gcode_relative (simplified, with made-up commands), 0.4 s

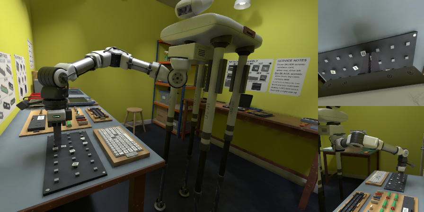R 798 18 28, 0 0 -100, -1 -100 0, 5. Base. Camera 803 602 284, -59 -78 -21, -81 59 8

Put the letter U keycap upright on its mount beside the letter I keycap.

G91 G1 X-11.9 Y0.2 Z5.1 A0.0 B0.0 C0.0 S24.0
